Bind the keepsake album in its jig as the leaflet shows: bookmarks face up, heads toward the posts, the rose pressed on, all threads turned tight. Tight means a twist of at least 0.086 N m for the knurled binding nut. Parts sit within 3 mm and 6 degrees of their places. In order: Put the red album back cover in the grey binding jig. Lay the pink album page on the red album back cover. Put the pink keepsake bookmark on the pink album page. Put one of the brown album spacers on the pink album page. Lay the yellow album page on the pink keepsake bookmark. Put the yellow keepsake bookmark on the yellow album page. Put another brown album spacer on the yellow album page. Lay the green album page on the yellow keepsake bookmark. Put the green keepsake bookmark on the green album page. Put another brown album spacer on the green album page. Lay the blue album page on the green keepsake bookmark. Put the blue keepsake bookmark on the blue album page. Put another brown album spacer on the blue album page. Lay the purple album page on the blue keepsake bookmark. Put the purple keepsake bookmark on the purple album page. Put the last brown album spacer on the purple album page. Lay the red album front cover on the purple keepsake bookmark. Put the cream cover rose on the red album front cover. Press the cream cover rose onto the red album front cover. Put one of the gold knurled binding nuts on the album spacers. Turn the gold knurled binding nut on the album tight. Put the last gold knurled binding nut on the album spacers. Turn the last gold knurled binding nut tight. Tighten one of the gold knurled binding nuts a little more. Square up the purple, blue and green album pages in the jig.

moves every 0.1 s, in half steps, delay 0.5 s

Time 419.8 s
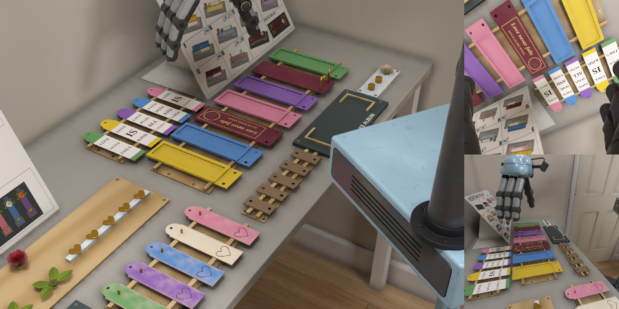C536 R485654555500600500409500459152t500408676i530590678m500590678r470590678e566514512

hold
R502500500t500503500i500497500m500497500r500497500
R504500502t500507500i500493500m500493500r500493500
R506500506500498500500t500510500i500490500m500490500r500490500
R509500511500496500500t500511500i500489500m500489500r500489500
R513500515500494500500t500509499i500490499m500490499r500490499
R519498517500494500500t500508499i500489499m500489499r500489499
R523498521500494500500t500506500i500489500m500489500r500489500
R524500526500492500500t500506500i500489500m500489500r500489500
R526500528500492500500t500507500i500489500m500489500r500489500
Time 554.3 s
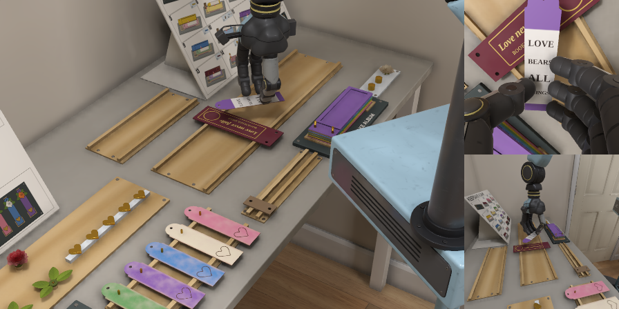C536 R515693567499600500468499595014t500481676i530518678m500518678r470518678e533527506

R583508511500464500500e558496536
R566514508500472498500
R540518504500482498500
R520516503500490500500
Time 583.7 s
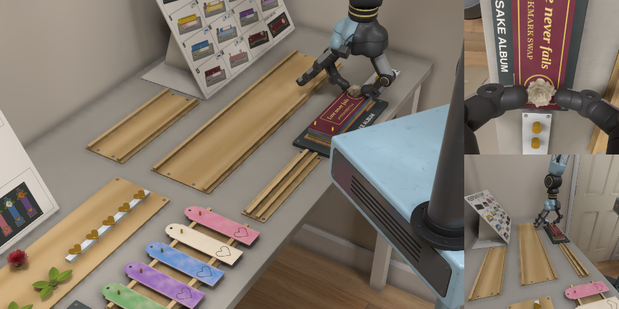C536 R562700578500600500416500554028t500473658i530615665m500524661r470616664e565525531

R500492500
R500486498i500504496
R500484496t500502500i500504496m500498500
R500486496t500505500m500494500
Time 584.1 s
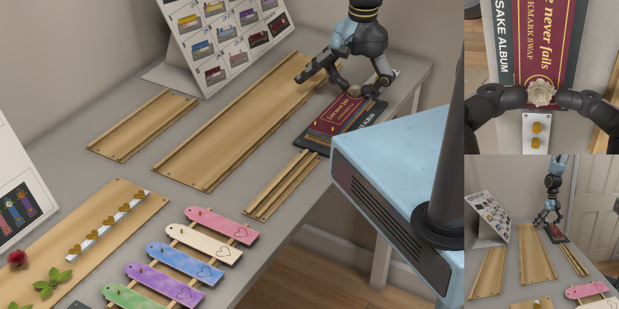C536 R562700578500600500416500554028t500473658i530621661m500525661r470624658e565525531

R500490498t500505500
Rt500504500m500494500
Rt500503500m500494500
Rt500503500m500494500
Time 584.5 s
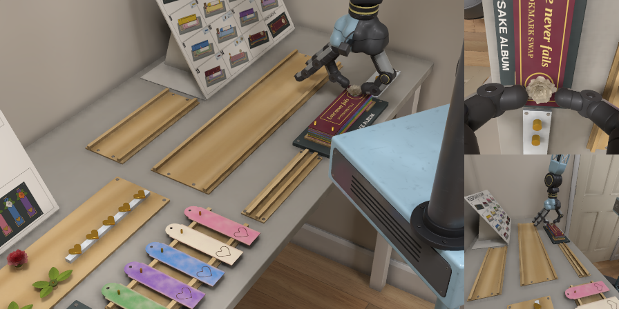C536 R562698578500600500416500554028t500473658i530620661m500524661r470624657e566524529

Rt500503500m500494500
Rt500504499m500494499
Rt500504499m500494499
Rt500505500m500494500
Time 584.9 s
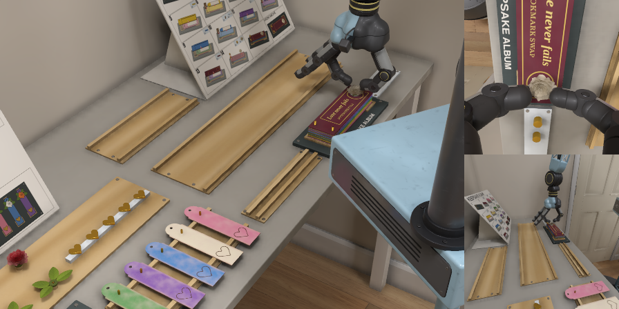C536 R562697578500600500416500554017t500478658i530620661m500517661r470624657e566523528

R500502500t500504500m500496500
R500504500t500505500
R500506500t500505500
R500506500t500505500
